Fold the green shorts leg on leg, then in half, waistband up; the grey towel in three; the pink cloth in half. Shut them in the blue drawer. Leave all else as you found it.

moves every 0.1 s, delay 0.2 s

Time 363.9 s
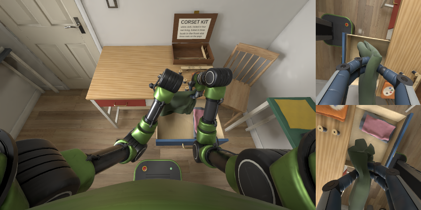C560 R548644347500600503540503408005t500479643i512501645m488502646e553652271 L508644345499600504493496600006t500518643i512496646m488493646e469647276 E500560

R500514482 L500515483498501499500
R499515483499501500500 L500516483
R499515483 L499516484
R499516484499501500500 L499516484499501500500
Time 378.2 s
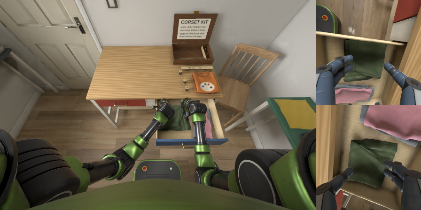C560 R548704356500598518536517408070t500456646i512543647m488543647e553657243 L508704353499598518494482598071t500545645i512457646m488457646e455654259 E500560

L500500500
hold
hold
R499499499 L500499499
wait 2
R502497493499496499500t500505500i500495500m500495500 L499497499500499500500
R505495487499492498500 L498495499500499499500
R508493480499487497500t500505500i500495500m500495500 L496492498501498499500
R510491475499483496500t500505500i500495500m500495500 L494491497501498499500
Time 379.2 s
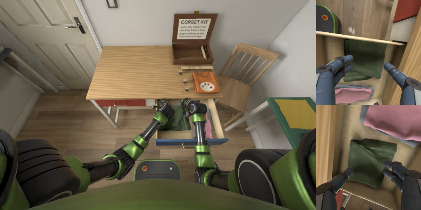C560 R548704355500598517538516409066t500458646i512541647m488541647e553657243 L508704353499598518494482598071t500545645i512457646m488457646e455654260 E500560

R509489473500481495500t500505500i500495500m500495500 L494490497501498499500
R508488474501480495500t500505500i500495500m500495500 L493491497500498499500
R506488476502480494500t500505500i500495500m500495500 L493491497500497499500
R504488477502479494500t500505500i500495500m500495500 L492492497
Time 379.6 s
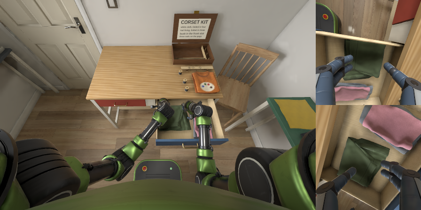C560 R551701347501599517555513418055t500464646i512536647m488535647e552656238 L507701353500598518491482598071t500545645i512457646m488457646e454655259 E500560

R503488479503480494500t500505500i500495500m500495500 L492492496501497499500
R502488480504480494500t500505500i500495500m500495500 L492492496
R501489481505481494500t500505500i500495500m500495500 L492492495500497499500
R500489481506480494500t500505500i500495500m500495500 L491493495500497500500
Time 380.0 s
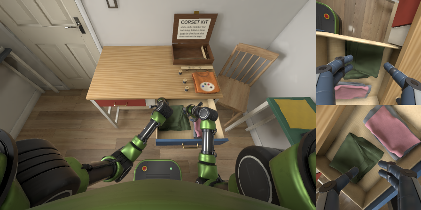C560 R553697339504598521574511434044t500469646i512530647m488530647e551656232 L504699352500598519488481598071t500545645i512457646m488457646e453655257 E500560

R498489481506480494500t500505500i500495500m500495500 L490494495500497500500
R497489482506481494500t500505500i500495500m500495500 L490493495500497499500
R496490482507481494500t500505500i500495500m500495500 L489493494500497499500
R495491482507481494500t500505500i500495500m500495500 L488493493500496499500
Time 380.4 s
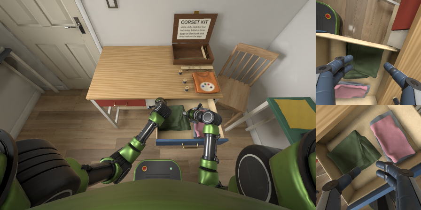C560 R553694334505596528587510451034t500474646i512525647m488525647e549655226 L502697351500598519485481597071t500545645i512457646m488457646e451655256 E500560

R495492481507481494500t500505500i500495500m500495500 L487494492500496499500
R493493480507482494500t500505500i500495500m500495500 L486494491500496500500
R492494478507482493500t500505500i500495500m500495500 L485494490500496500500
R490497475506481493500t500505500i500495500m500495500 L483493489500495499500
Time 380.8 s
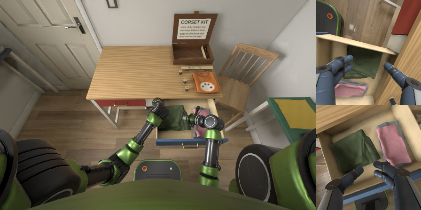C560 R551691328504593538597506475021t500481646i512519647m488519647e547653220 L497694349501598519480482596071t500545645i512457646m488457646e449656254 E500560

R489500470505481494500t500505500i500495500m500495500 L480493487499494499500
R491502475504485496500t500505500i500495500m500495500 L478492486499493499500
R494502484t500505500i500495500m500495500 L483494489
Rt500505500i500494500m500495500
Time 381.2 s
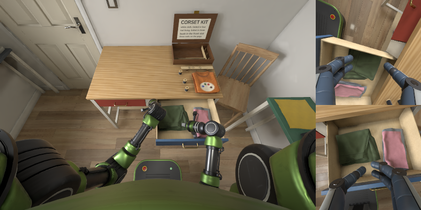C560 R548690320502589545600499497009t500487646i512513647m488513647e545650212 L491692345500598518475482595071t500545645i512457646m488457646e446656250 E500560

Rt500505500i500494500m500495500 L497499497500499500500
Rt500504500i500494500m500495500
Rt500503499i500497499m500497499
Rt500506497i500495498m500495498
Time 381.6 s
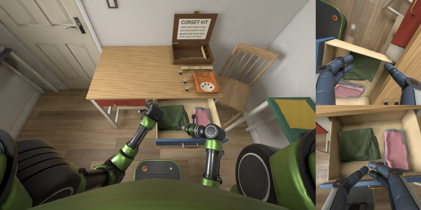C560 R547690317501589546600498502000t500493646i512507647m488508647e544649208 L488691343500598518471483594071t500545645i512457646m488457646e445657248 E500560

R499500498500499499500t500509496i500493497m500493497 L499499498
R498500497501496497500 L497499497500499500500
R496501496502491494500t500502500i500499500m500499500 L495500496500498499500
R494502495504487492500m500499500 L492500495500497499500
R493502494505484491500 L491500494500497499500
